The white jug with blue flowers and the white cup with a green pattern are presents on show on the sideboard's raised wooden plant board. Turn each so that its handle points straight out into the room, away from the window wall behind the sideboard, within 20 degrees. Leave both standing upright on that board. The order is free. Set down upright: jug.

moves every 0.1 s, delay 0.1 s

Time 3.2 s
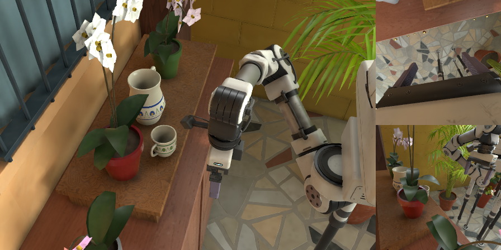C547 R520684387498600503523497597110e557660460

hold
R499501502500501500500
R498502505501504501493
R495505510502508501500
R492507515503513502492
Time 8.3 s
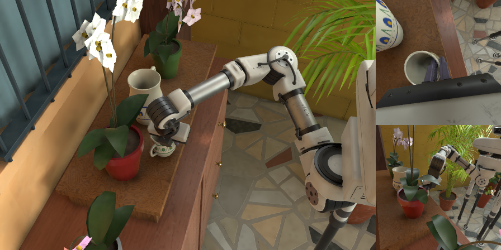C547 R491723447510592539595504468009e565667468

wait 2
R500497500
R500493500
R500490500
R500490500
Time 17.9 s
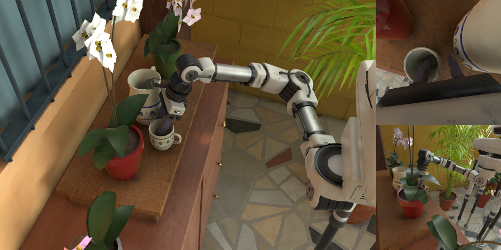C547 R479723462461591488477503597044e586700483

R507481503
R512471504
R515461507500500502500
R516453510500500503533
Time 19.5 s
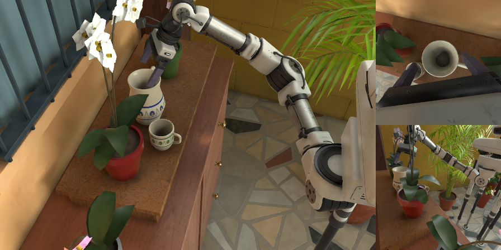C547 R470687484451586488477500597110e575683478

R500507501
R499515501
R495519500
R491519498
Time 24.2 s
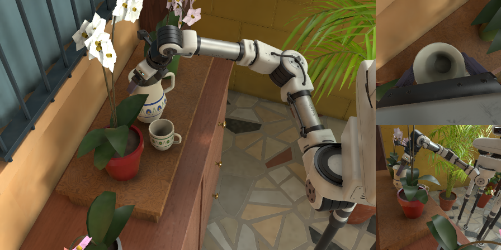C547 R466696486460586532563500578103e575676475

R503498503500517499500e488499496
R502499503500518500500e485506498
R502500503500518500500
R502500502500518500500
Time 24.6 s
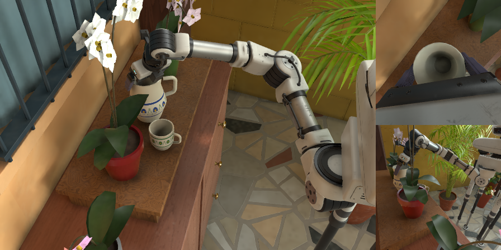C547 R467697488472586542583500556103e568675473

R503501502501518500500
R502502502501517500500
R502504503500515499500
R501504502499512500500
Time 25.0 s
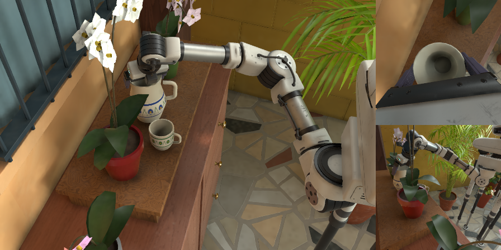C547 R467698489483586548594500533103e564673470

R501503501500508500500
R501504500
R501505499
hold
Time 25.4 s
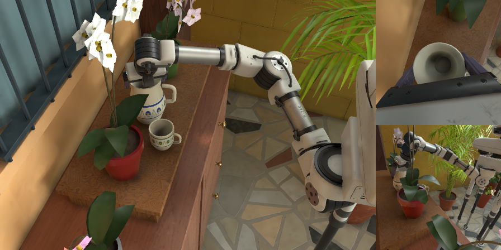C547 R468700489487586549597500526103e562673470

R500503500
hold
hold
R500499500500500500500
hold
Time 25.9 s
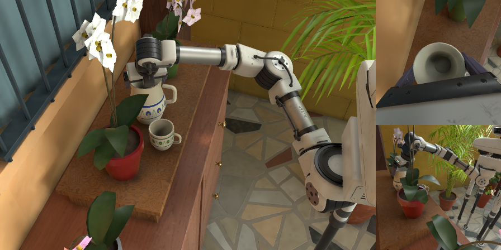C547 R468700489486586549597501526103e563673470

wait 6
R500500500500500500510
hold
hold
hold
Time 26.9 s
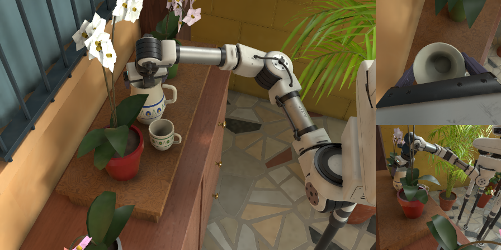C547 R468700489486586549597501526103e563673470

hold
R501499498
R501495495500500499500
R502485490
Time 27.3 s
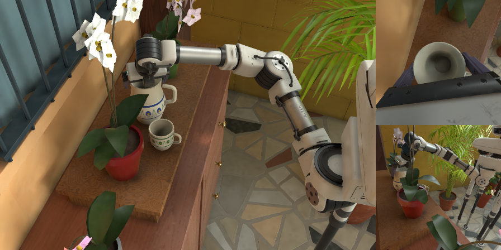C547 R468699489486586549597500526110e563673470

R505474485
R514465481
R524464482
R538474489
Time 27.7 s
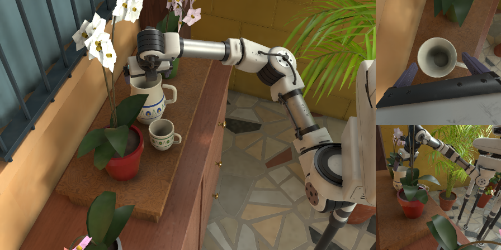C547 R474686481486586549596500526110e566665467

R549486498
R552495504
R549499505e543506512
R537501504e529512511
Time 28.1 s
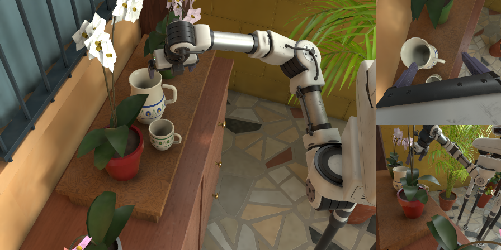C547 R494682481486586549596500526110e584665472

R523501503e517510507
R510501502
hold
hold
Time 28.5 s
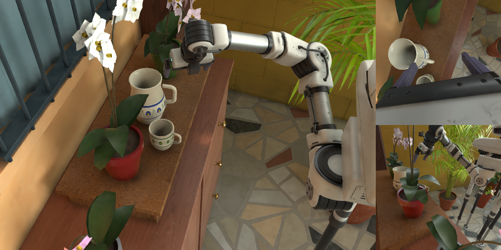C547 R500682482487586549596500526110e589667473

hold
R500500500
hold
hold
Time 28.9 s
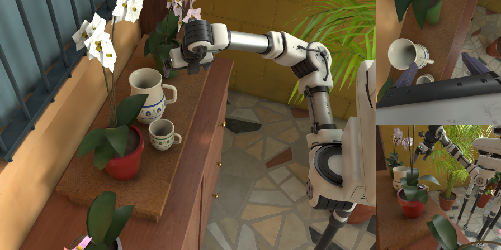C547 R500682482487586549596500526110e589667473

hold
hold
hold
hold
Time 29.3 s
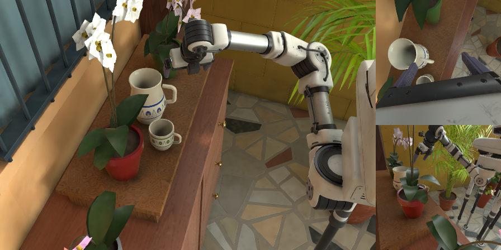C547 R500682482487586549596500526110e589667473

done
